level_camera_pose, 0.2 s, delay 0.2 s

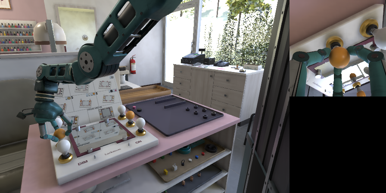R -347 339 586, 11 96 24, 33 -26 91, 37, tips 0 -24 152, 26 15 153, -22 13 152. Base. Camera 427, -1 30 95, 100 2 0
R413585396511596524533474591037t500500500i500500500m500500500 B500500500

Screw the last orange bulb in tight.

R413584397523597512586474544021t500512494i482490493m514496494
